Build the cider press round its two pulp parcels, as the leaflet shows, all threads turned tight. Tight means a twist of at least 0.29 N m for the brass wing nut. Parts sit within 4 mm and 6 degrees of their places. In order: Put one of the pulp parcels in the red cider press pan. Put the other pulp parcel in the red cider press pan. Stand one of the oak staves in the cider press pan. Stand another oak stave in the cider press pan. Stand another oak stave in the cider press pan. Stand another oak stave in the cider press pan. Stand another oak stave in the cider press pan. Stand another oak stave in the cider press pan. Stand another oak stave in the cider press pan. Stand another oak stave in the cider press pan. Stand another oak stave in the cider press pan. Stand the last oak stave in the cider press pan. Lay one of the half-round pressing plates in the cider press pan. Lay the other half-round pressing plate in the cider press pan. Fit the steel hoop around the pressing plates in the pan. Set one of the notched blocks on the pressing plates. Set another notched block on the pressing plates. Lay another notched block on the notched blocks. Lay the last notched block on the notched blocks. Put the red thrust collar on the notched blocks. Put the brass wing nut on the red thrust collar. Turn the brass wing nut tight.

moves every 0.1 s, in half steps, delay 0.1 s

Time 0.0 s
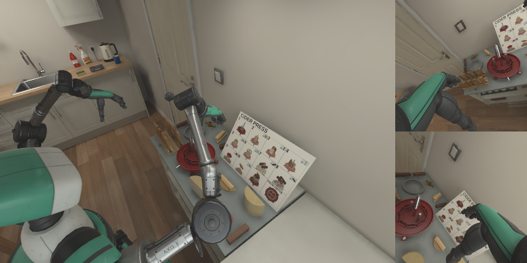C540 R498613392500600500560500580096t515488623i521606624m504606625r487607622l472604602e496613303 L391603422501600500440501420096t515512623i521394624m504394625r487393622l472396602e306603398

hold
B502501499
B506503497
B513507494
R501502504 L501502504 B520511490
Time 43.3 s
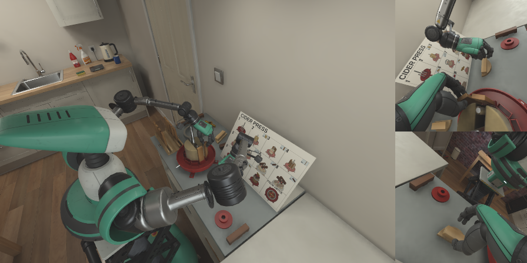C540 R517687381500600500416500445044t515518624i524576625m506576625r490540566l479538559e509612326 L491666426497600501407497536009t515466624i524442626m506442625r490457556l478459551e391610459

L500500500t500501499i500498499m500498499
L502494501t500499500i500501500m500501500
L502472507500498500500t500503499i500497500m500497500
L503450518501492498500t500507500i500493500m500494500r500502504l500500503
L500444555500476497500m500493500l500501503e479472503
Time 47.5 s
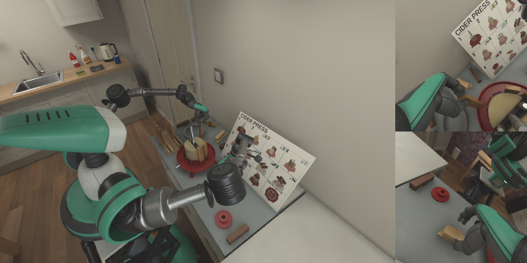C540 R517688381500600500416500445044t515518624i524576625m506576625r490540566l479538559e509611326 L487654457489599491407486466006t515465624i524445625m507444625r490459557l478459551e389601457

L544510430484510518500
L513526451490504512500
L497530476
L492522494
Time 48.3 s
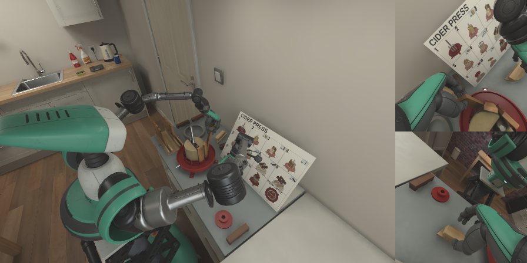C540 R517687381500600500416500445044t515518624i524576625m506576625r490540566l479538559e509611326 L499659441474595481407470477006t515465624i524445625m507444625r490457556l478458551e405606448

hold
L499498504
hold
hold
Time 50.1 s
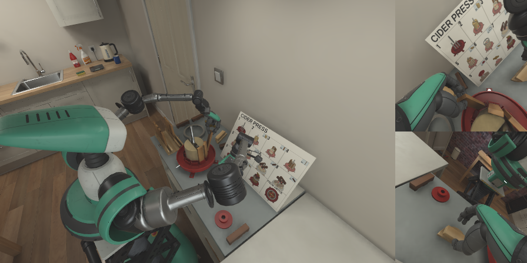C540 R517688381500600500416500445044t515518624i524576625m506576625r490540566l479538559e509611326 L500661443476596484408472472006t515465624i524445625m507443625r490457556l478458551e405606449

L488498492506502490500
L488498492506502490500
L488498492508502491500
L487498494508500491500
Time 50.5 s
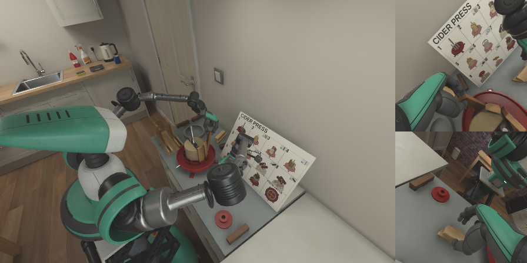C540 R517688381500600500416500445044t515518624i524576625m506576625r490540566l479538559e509612326 L498661442482598488406480471006t515465624i524445625m507443625r490457556l478458551e400603451

L488500492508500491500
L488502492505500491500
L489504491505500491500
L488502492505500491500
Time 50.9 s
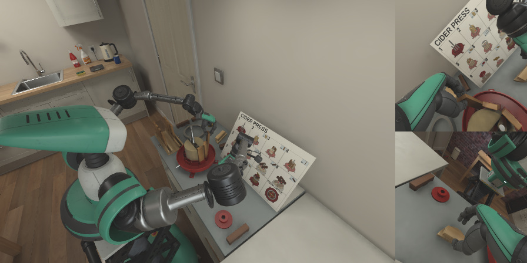C540 R517687381500600500416500445044t515518624i524576625m506576625r490540566l479538559e509612326 L496661441489599493405487471006t515465624i524445625m507443625r490457556l478458551e396600453

L489500491506502492500
L488500492506502492500
L489502491505500494500
L492506491505500494500
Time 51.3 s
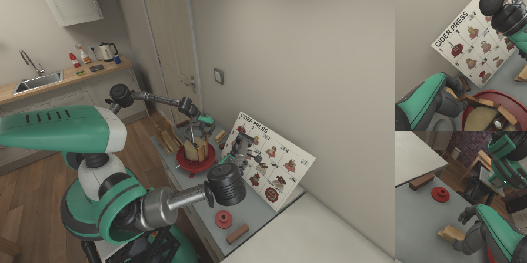C540 R517688381500600500416500445044t515518624i524576625m506576625r490540566l479538559e509612326 L494661439494600497404494471006t515465624i524445625m507443625r490457556l478458551e392599454

L494506492505500497500e495488496
L494506492505500497500
L495508493
L498510496
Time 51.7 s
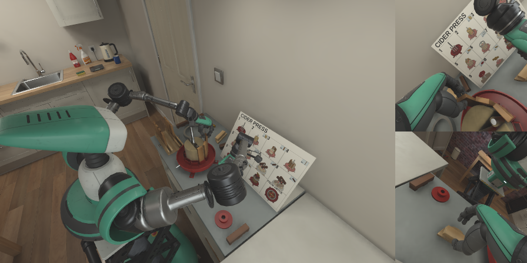C540 R517688381500600500416500445044t515518624i524576625m506576625r490540566l479538559e509612326 L492662437497600500404497471006t515465624i524445625m507443625r490457556l478458551e391597454

L498512499
L500512500
L500510500
L500506500
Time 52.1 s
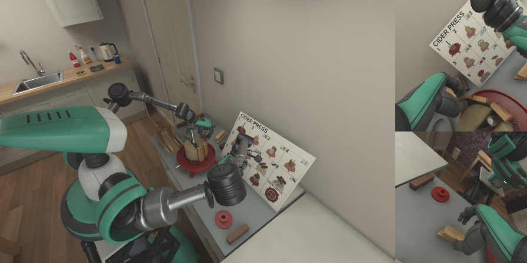C540 R517687381500600500416500445044t515518624i524576625m506576625r490540566l479538559e509612326 L492664437498600501404498471006t515465624i524445625m507443625r490457556l478458551e391598454

hold
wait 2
L500502500t502486496i499507498m499506497
Lt501496499i500502499m500502499
Lt500501500i500499500m500499500
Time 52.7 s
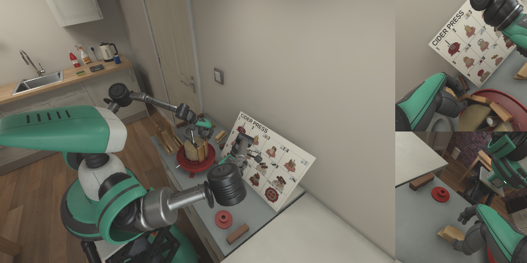C540 R517687381500600500416500445044t515518624i524576625m506576625r490540566l479538559e509612326 L492666437498600501404498471006t515465624i524445625m507443625r490457556l478458551e391598454

L500502500t500501500i499498500m500498500
Lt500501500i499498500m500498500
L499496502t500499500i499500500m500500499
L498472506t500503500i500497500m500497500
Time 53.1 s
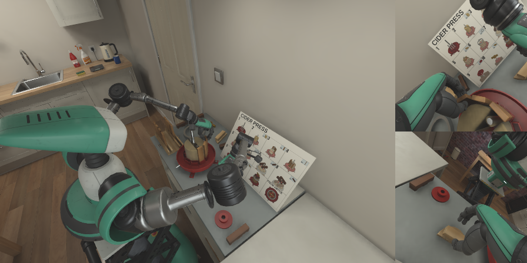C540 R517688381500600500416500445044t515518624i524576625m506576625r490540566l479538559e509612326 L492666437498600501404498471010t515467624i524443626m507442625r490457556l478458551e391598454

L491448516501498498500t500507500i500491500m500493500r500501502l500501501
L465442544501496498500r500502506l500502505e450480512
L434456568498492499500t500504500m500495501r500501505l500501504e421486525
L407480575498490499500t501500500r500501503l501501506e397496531
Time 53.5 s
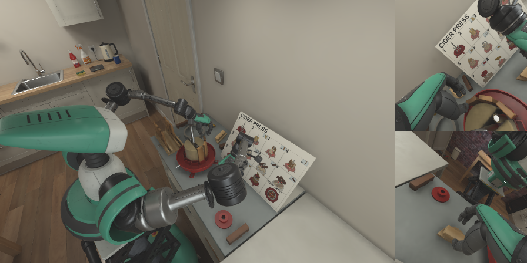C540 R517688381500600500416500445044t515518624i524576625m506576625r490540566l479538559e509612326 L490658440498600501405499469022t515473624i523436625m507436625r490458558l478459552e387596455

L390502567498488499500t500499500r500502503e390510530
L382520552500486500500r500502504l501501504e386516523
L381528541500486500500m499500500r500501503l500500502
L381538532500488500500r500500502
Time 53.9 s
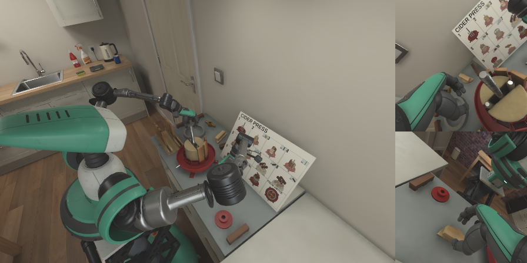C540 R517688381500600500416500445044t515518624i524576625m506576625r490540566l479538559e509612326 L469657454500600500408500462024t515473624i523434625m507434626r490461563l479461558e365597461

L377542530500488500500r500499501
L377544527500488500500r500499501
L379542525500486500500r500499501
L381538525500488500500
